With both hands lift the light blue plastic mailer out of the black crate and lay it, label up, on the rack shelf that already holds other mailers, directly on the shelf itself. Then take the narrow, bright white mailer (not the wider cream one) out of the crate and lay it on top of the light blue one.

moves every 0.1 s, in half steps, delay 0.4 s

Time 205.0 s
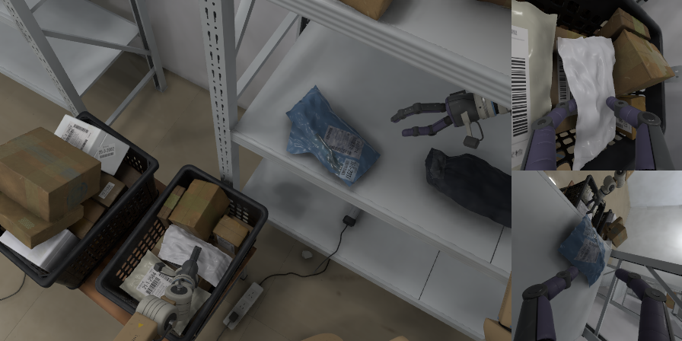C564 R583708385417556501444417496056t500464646i500536646e632677323 L460820339503576565540439569035t500521646i500469647e430739251

L498498495503502499500t500495500i500505500
L498498495t500495500i500506500
L498498495t500495500i500506500
L496498494t500495500i500507500
L496498494501498498500t500494500i500507499
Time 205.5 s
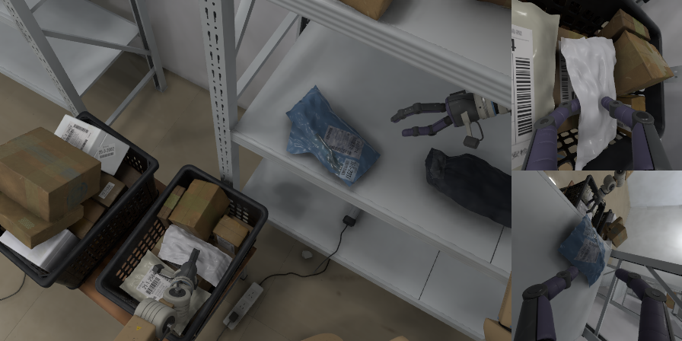C564 R583708385417556501444417496056t500464646i500536646e632677323 L459820338504574567540438567023t500513646i500474647e429739250

Lt500494500i500508499
L501498498t500493499i500508499
Lt500493499i500508499
Li500508499
Lt500491496i500514495
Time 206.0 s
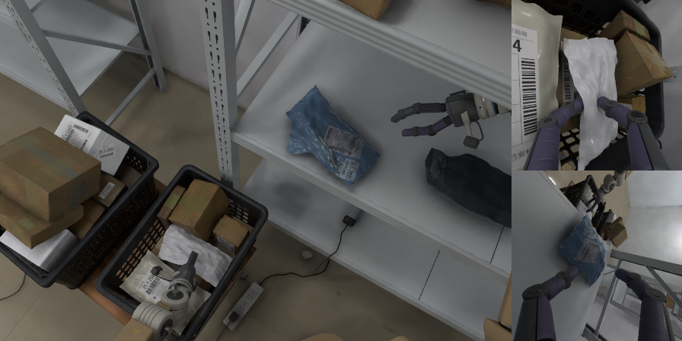C564 R583708385417556501444417496056t500464646i500536646e632677323 L459820337504574567539437567014t500508647i500477648e428739249

Lt500483490i500527488
Lt500476485i500538480
Li500536481
L499480497t500478486i500534482
L498458495
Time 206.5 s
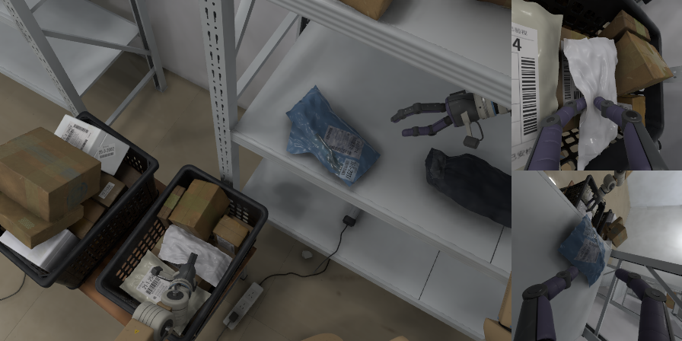C564 R583708385417556501444417496056t500464646i500536646e632677323 L459820338504574567539437567001t500501645i500484646e428739249

L497434492503500495500
L497418492504498491500
L500408491506496487500
L503408493510496485500
L506410496511496481500
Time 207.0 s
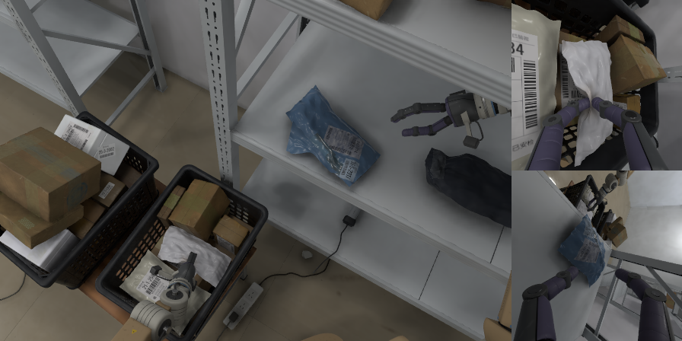C564 R583708385417556501444417496056t500464646i500536646e632677323 L458811337505573568538436567000t500500645i500485646e425736247

L507410499514496480500
L507424499513496482500
L507442499511496486500
L504466500507498490500
Li500535480
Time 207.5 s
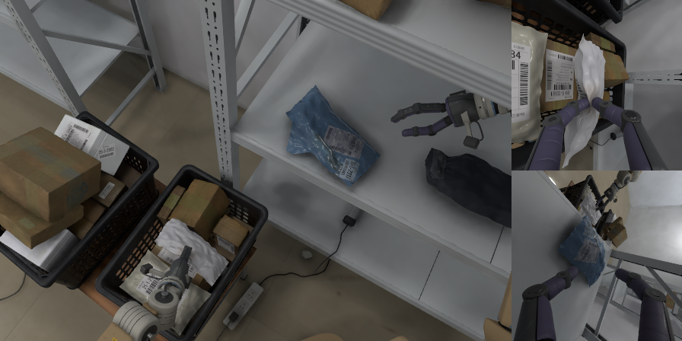C564 R583708385417556501444417496056t500464646i500536646e632677323 L460790336512566574526426562000t500499645i500483647e418728240

L501496498
hold
Lt500481488
hold
hold
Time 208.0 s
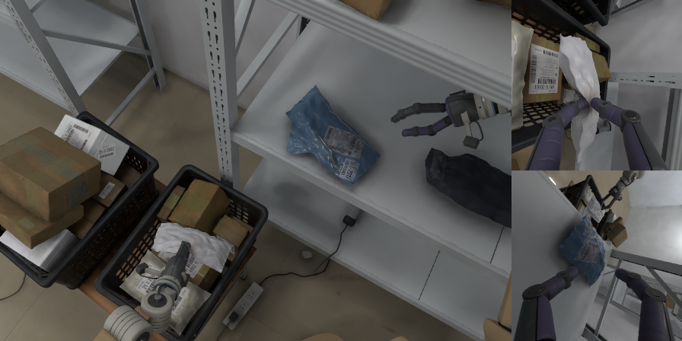C564 R583708385417556501444417496056t500464646i500536646e632677323 L461783336515562577520421559000t500498644i500482648e417726238

hold
hold
Lt500483489
hold
hold
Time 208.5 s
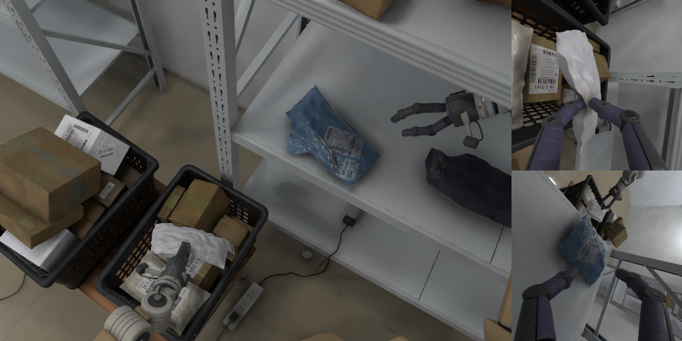C564 R583708385417556501444417496056t500464646i500536646e632677323 L461783336515562577520421559000t500496643i500480648e417726238

hold
hold
hold
hold
hold
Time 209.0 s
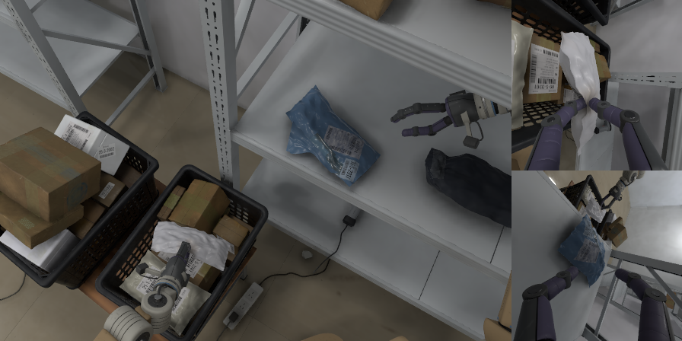C564 R583708385417556501444417496056t500464646i500536646e632677323 L461783336515562577520421559000t500496643i500480648e417726238

hold
hold
hold
hold
hold
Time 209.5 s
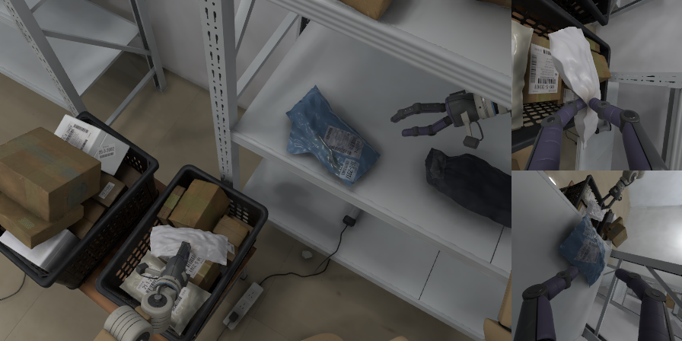C564 R583708385417556501444417496056t500464646i500536646e632677323 L461783336515562577520421559000t500496643i500480648e417726238

hold
hold
hold
hold
hold
